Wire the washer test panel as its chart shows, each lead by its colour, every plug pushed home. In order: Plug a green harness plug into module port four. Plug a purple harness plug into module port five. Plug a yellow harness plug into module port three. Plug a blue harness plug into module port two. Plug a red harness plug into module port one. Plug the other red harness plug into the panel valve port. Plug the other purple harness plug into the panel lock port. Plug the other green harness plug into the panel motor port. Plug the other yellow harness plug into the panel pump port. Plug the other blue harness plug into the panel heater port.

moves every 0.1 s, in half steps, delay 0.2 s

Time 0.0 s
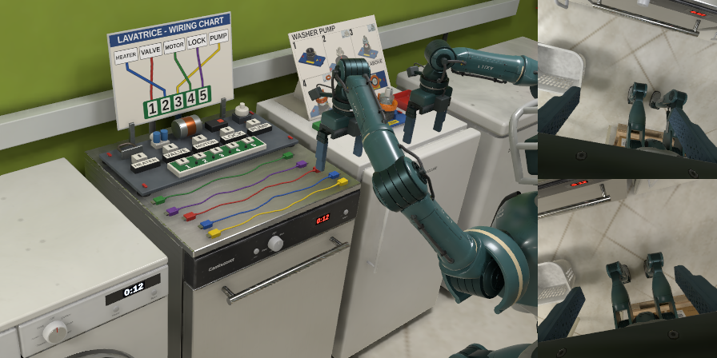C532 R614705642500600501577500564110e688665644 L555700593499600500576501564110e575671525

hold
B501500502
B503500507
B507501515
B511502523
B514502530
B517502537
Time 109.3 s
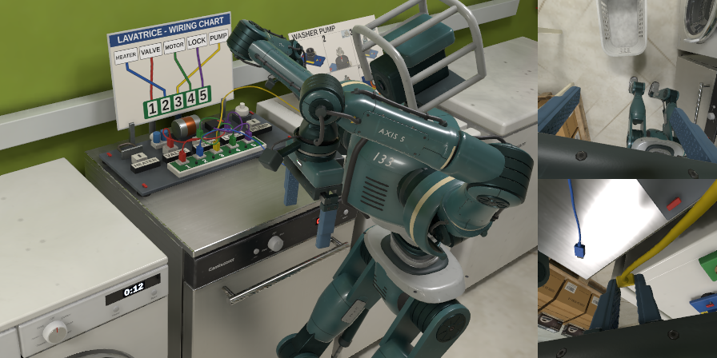C532 R550740727537592487485520597019e501660672 L528663477500600499461500592110e598633475

R445492581494486533500
R441496580494484533500
R435502574494484533500
R423512560494486533500
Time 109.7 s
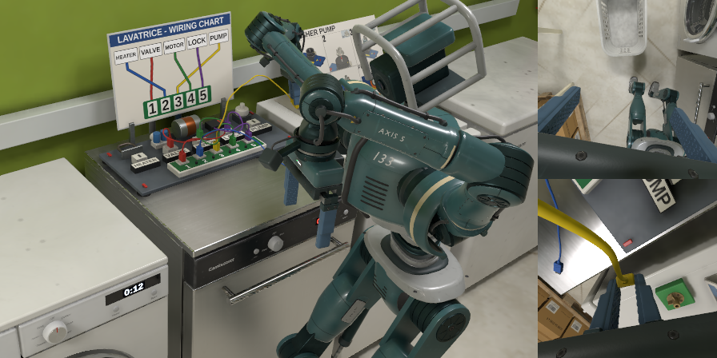C532 R537737748512598484468519593019e515661689 L528663477500600499461500592110e598633475

R418520541494486533500
R420528511494486533500
R428534488494486533500
R446534477494486533500
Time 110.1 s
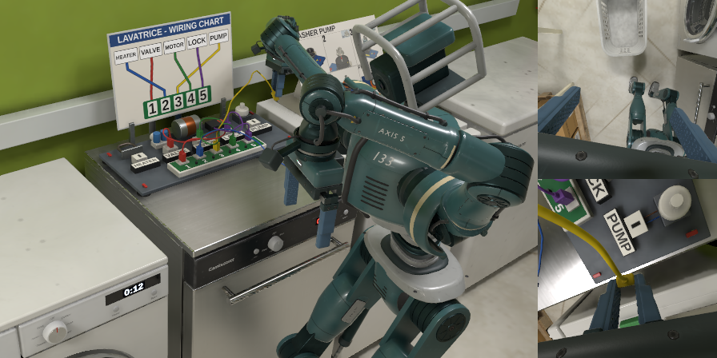C532 R521740760491597479453514587019e523669698 L527663477500600499461500592110e598633475

R467532476492486533500
R480526480492486533500e509522510
R488520487493488529500e507528511
R494510493496492518500e504520507
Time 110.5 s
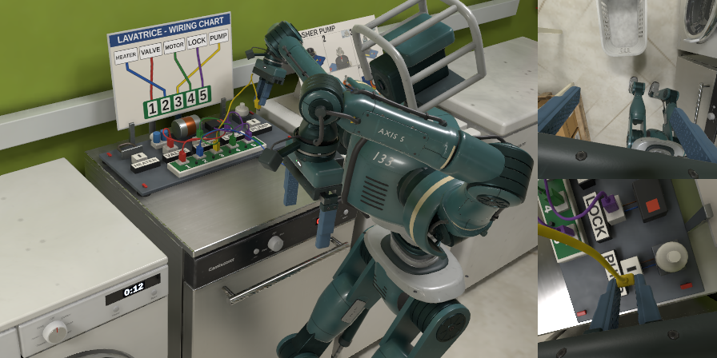C532 R511746755472592473443506582019e525670699 L527663477500600499461500592110e598633475

R498502499
hold
hold
R501508502
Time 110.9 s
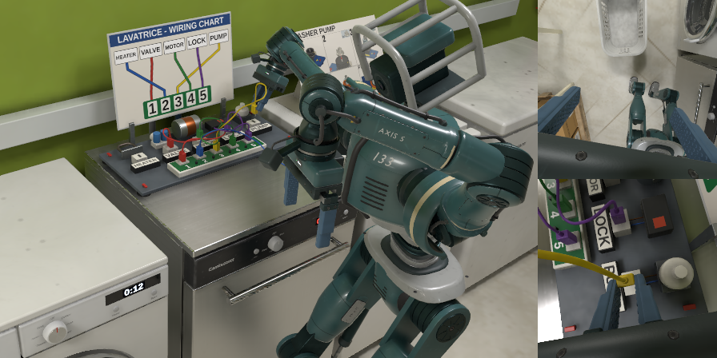C532 R509749754461587469437500578019e526674701 L527663477500600499461500592110e598633475

R499514504
R499518504498500501500
R501518504
R501516502
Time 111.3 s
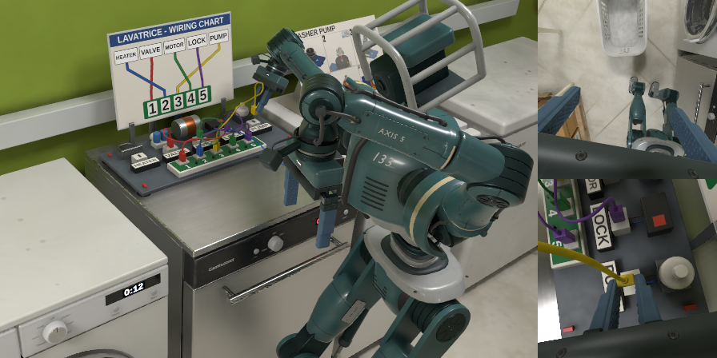C532 R509751754461587469437500578019e527677702 L527663477500600499461500592110e598633475

R501514502
R500512500
R500512500
R500514500
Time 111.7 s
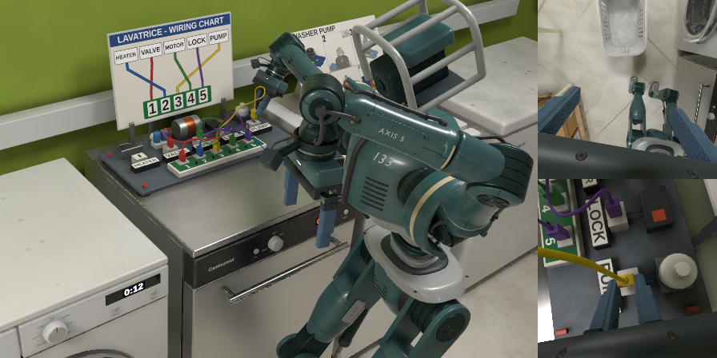C532 R509754755461586468437500578019e527678703 L527663477500600499461500592110e598633475

R500518500
R500524500
R500528500
hold
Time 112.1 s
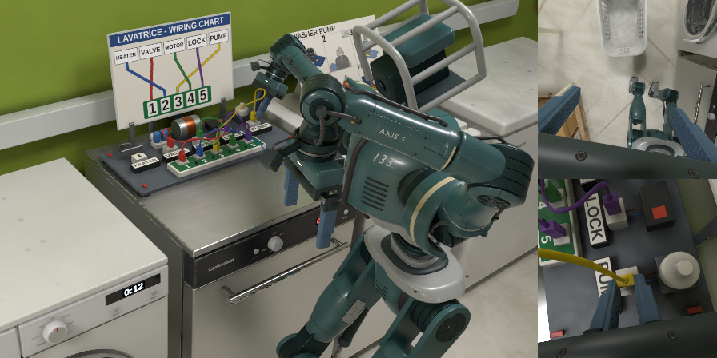C532 R509756755460586468437500577019e528680703 L528663476499600499461500592110e598633475

hold
R500508500
R500500500
R500498500
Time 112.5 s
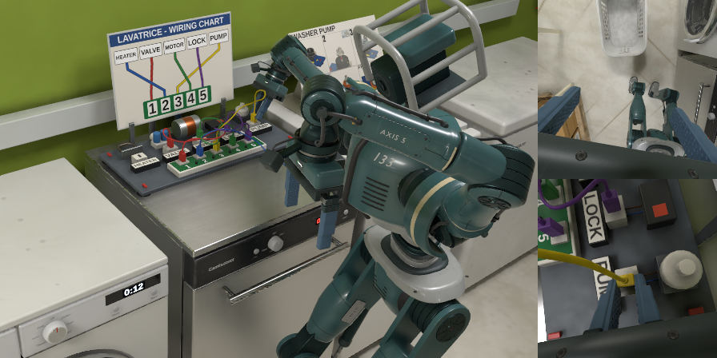C532 R509757755460586468437500577019e528681704 L528663476499600499461500592110e598633475

hold
hold
R500498500500498500511
hold
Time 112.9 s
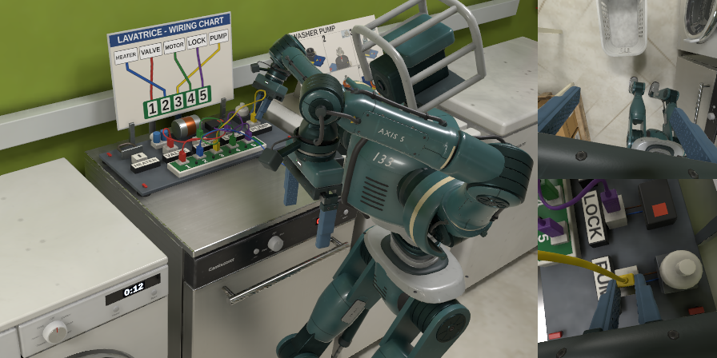C532 R509757755461586468437500578019e528680703 L527663477500600499461500592110e598633475

hold
hold
R503486503
R511462511
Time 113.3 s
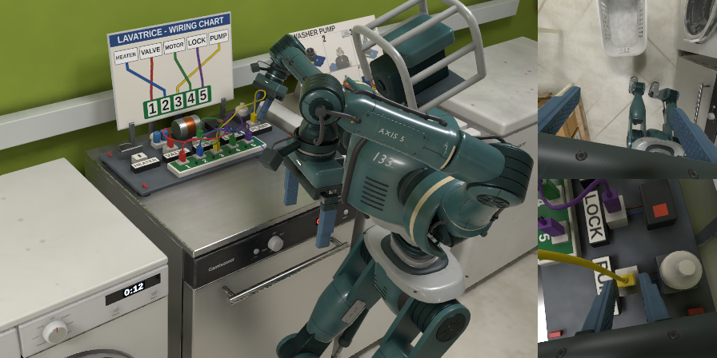C532 R509757755461586468436500577030e528680703 L527663477500600499461500592110e598633475

R512438515
R508418512
R504404507498504494500
R502396499495508483500e492464492
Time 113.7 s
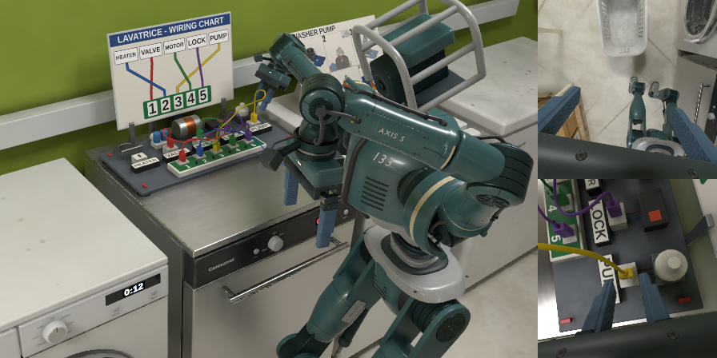C532 R511747757461586468436500577030e528679703 L528663477500600499461501592110e598633475

R512404482490510470500e487460481
R528420457489514459500
R541442437490518455500
R549468420492518455500e437454434
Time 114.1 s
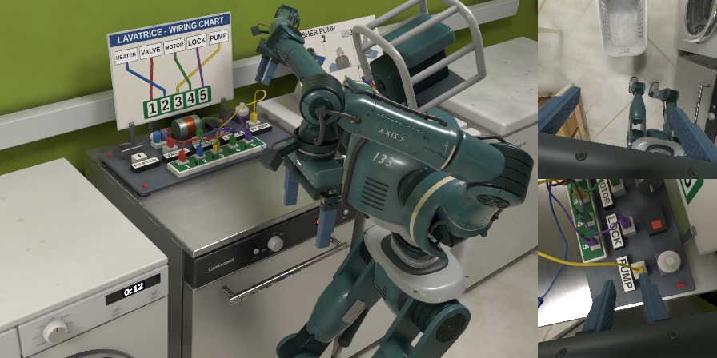C532 R515723754477591465445517581030e522668697 L528663477500600499461501592110e598633475

R555494413493518452500e437462428
R556512410497518451500e437480428
R557526412499516451500e437502428
R554538415499516451500
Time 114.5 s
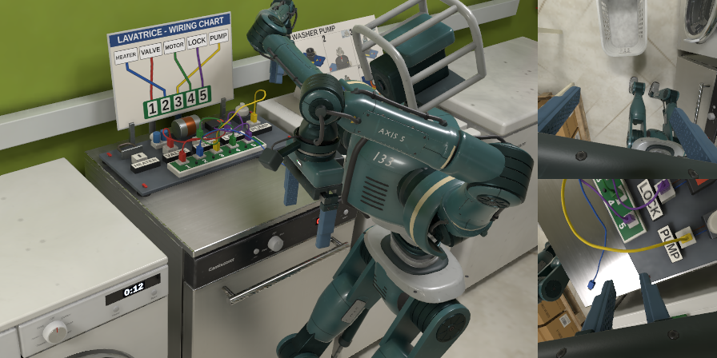C532 R526720735505593463467536587030e508660682 L528663477500600499461501592110e598633475

R552548417503518451500e439542436
R551556422507516450500e441558435
R549564427509516450500
R544570432510516452500
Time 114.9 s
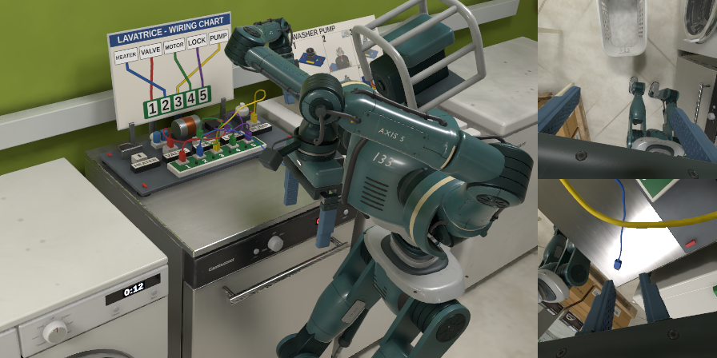C532 R536728719529588463490541591030e498665671 L527662477500600499461501592110e598633475

R540576440512514453500
R539582446516512452500
R536580455519510454500
R530572467521510455500
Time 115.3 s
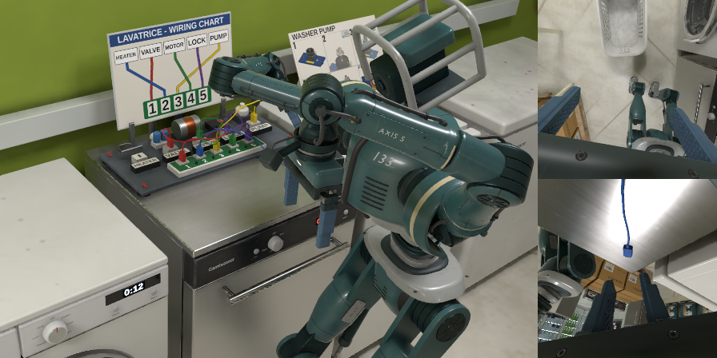C532 R545744705556576466514532594030e488680658 L528663477500600499461501592110e598633475

R525558479521508457500
R521544486523506456500
R516528491520504466500
R507512496
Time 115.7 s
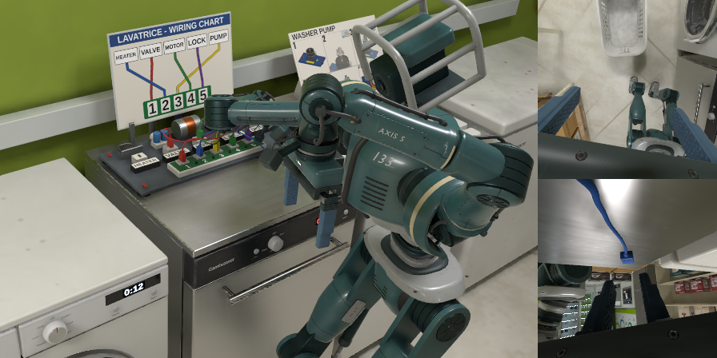C532 R551759698577557472528509596030e486701647 L527663477500600499461500592110e598633475

hold
hold
hold
hold
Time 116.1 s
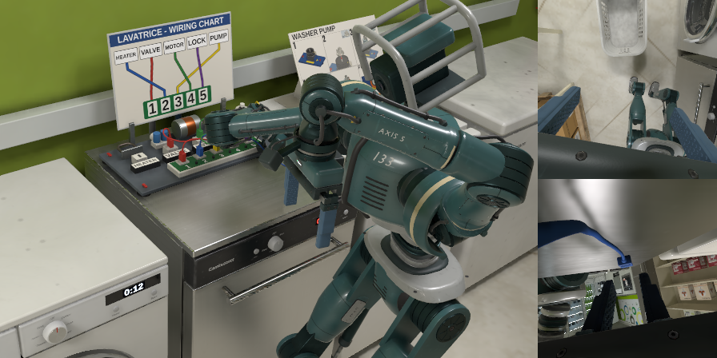C532 R553762697583550474529500596030e487710643 L527663477500600499461500592110e598633475

hold
R498498501
hold
R498500501
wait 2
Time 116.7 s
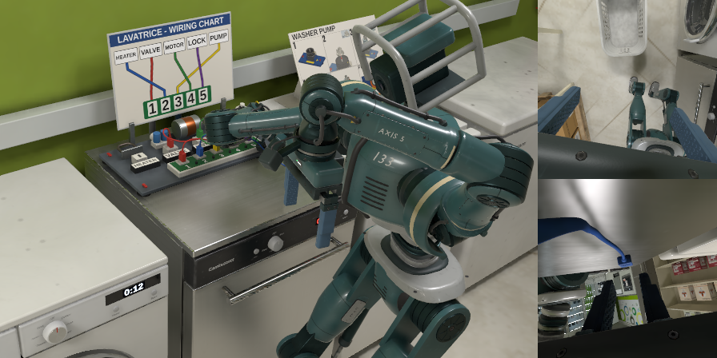C532 R552761697583550474529500596030e487709643 L527663477500600499461500592110e598633475

R519512493
R536526488
R534528489
R527524493
R521520494
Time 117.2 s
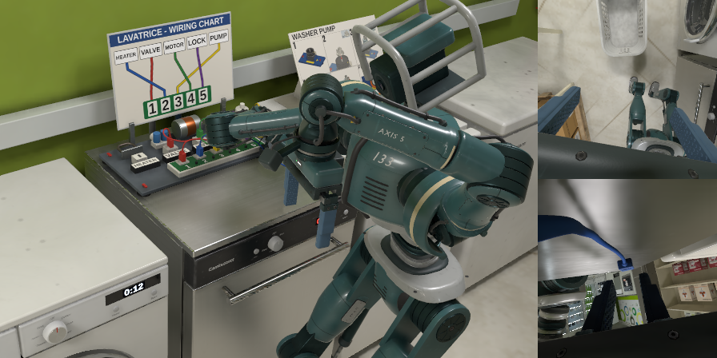C532 R556764696582550474530500596030e488711644 L527663477500600499461500592110e598633475

R515514496
R510508497
R504504499500500500470
R502502499
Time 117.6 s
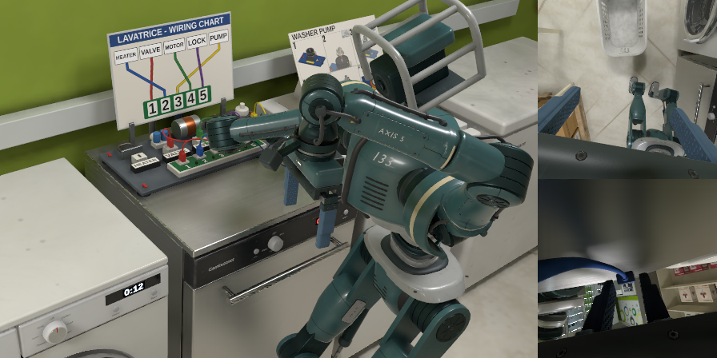C532 R561769694583550474530500596030e489714644 L527663477500600499461500592110e598633475

hold
hold
hold
hold
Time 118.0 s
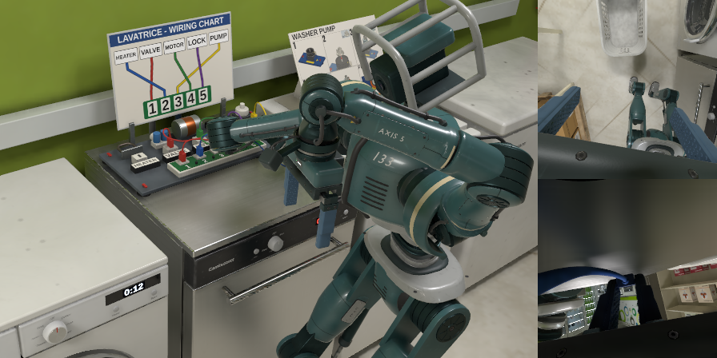C532 R562769694583550474530500596019e489714644 L527663477500600499461500592110e598633475

R500496500
R498480501
R498460501
R494438502e490468492
R489424505e487458491
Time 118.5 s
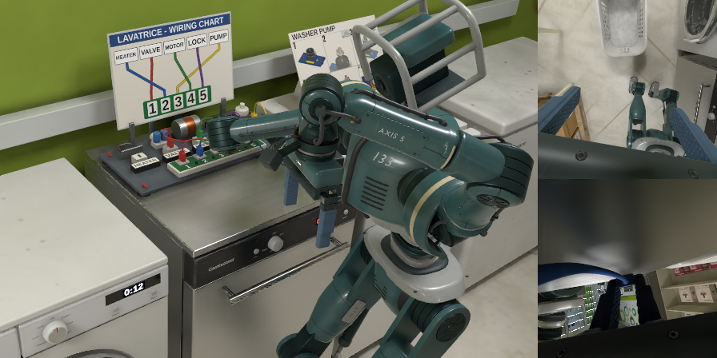C532 R562767694583550474530500596019e489713644 L527663477500600499461501592110e598633475

R479416508e489458491
R472410510499500498500e491460488
R462410512e491458490
R456416514
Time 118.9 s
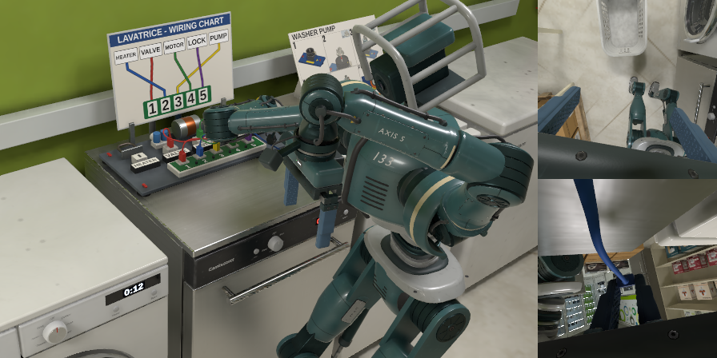C532 R559752696582551475529500596019e486705642 L527663477500600499461501592110e598633475

R448420516501506502500
R440424516502514508500
R434428518507524517500
R432432518510534522500
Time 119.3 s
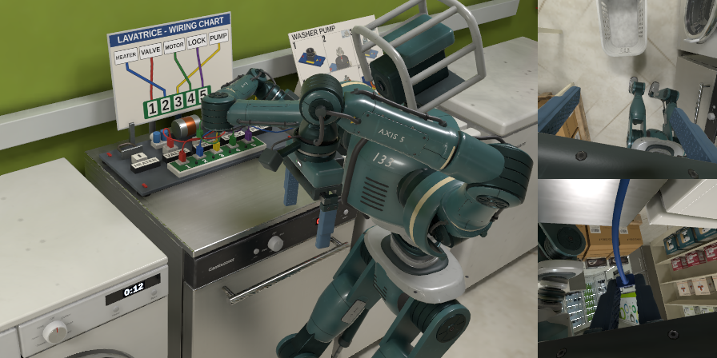C532 R549733699582551473531500595019e485696641 L527663477500600499461500592110e598633476

R429436519513540525500
R426442516515542525500e514442546
R423446513517542524500e519420530
R420452509518540522500e524406518
